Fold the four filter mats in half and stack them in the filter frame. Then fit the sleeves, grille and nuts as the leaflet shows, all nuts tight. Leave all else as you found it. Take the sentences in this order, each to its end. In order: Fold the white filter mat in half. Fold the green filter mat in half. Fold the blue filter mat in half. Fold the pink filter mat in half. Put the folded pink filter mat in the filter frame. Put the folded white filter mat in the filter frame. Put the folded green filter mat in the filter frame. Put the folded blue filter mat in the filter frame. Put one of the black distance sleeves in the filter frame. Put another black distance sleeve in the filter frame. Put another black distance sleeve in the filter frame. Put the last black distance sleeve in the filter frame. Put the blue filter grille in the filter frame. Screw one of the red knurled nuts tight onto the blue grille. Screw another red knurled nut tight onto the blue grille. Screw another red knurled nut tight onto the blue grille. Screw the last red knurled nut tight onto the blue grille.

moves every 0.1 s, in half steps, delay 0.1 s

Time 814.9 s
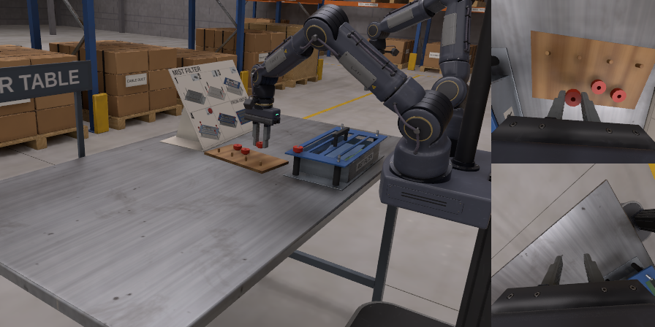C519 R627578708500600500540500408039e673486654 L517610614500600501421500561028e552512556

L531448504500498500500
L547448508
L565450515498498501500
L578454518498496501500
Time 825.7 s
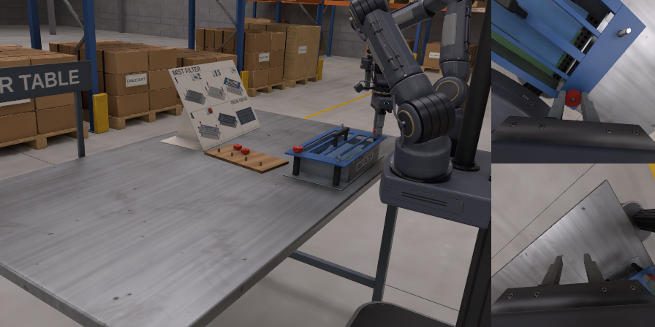C519 R627578708500600500540500408039e673486654 L619602639500600499503501600027e584501582

L502500499500548500500
L502500499500570500500
L502500499500578500500
L502500499500580500500
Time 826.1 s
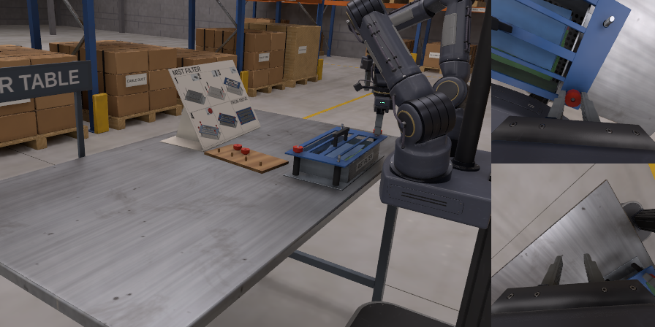C519 R627578708500600500540500408039e673486654 L619602639500600499531501595027e582503583

L502500496502580499500
L502500496500578500500
L502502496500578500500
L502502496500578500500
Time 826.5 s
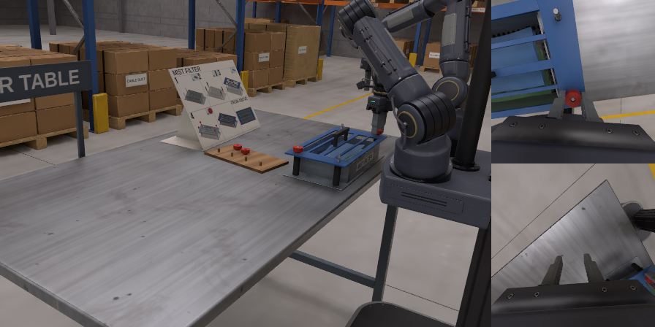C519 R627578709500600500540500408039e673486654 L619602639499600500578501563027e577507584

L500500497499578498500
L500500497499578498500
L500500497500578500500
L500500497500578500500
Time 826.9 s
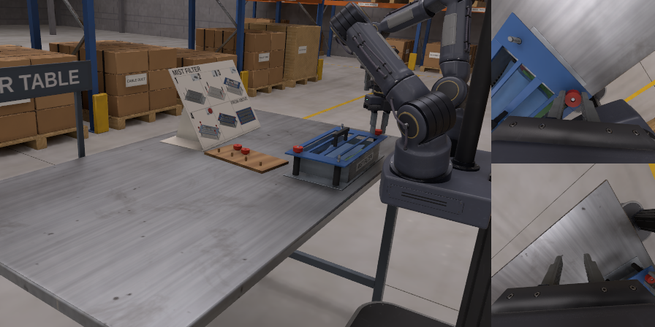C519 R627578708500600500540500408039e673486654 L619602639500600500599500511027e573511585

L500500497500574500500
L499500496500548500500
L499500496500518500500
hold
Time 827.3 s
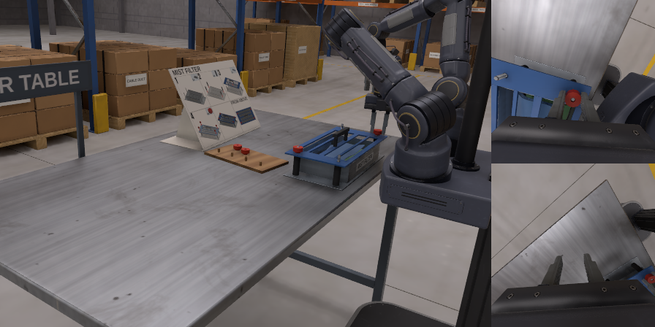C519 R627578708500600500540500408039e673486654 L619602639500600500593500464027e569515586

hold
L500498497500500500515
hold
hold
hold
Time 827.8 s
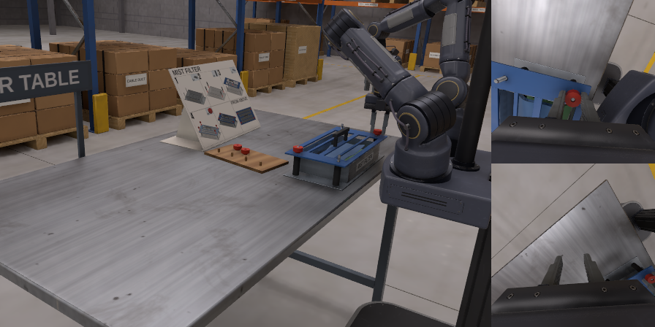C519 R627578708500600500540500408039e673486654 L619602639500600500592500462028e569515586

hold
hold
hold
L500500497500472500500
L500500497500426500500
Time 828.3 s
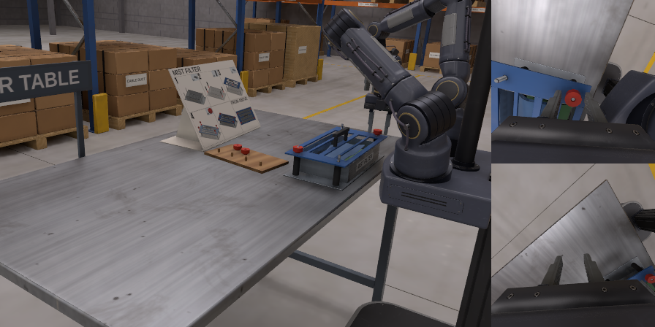C519 R627578708500600500540500408039e673486654 L619602639500600500593500464042e569515586

L502498496501390502500
L502498496501378502500
L500498497500374500500
L500498497500372500500
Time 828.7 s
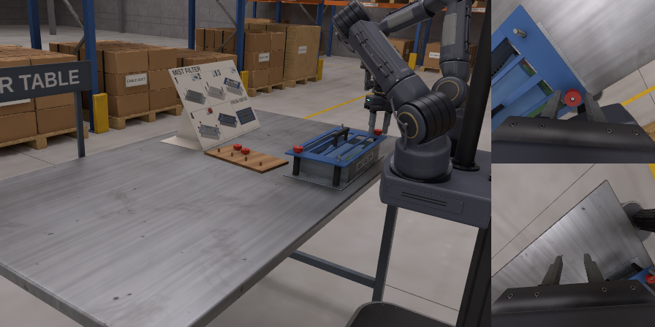C519 R627578708500600500540500408039e673486654 L619602639499600500592501538042e575509585

L500498497501374502500
L502498496501378502500
L500500497501374502500
L500500497500376500500
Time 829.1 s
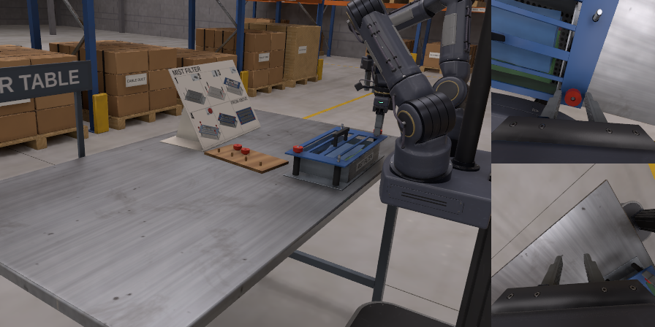C519 R627578708500600500540500408039e673486654 L619602639499600500527501596042e583503583

L500498497502374499500
L500498497501376502500
L500498497501374502500
L500498497500374500500
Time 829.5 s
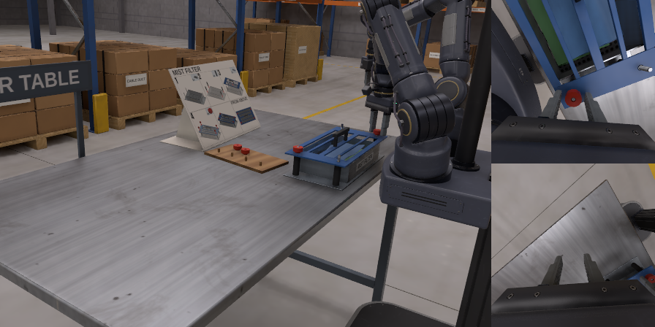C519 R627578708500600500540500408039e673486654 L619602639499600499441500581042e591498582

L499498496500404500500
L500498497500448500500
hold
hold
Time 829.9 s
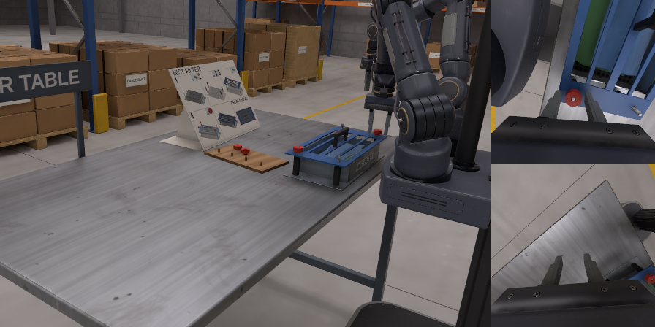C519 R627578708500600500540500408039e673486654 L619602639500600499407500537042e598495581

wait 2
L500500497500500500495
hold
L502500499500500500495
L502498499
hold
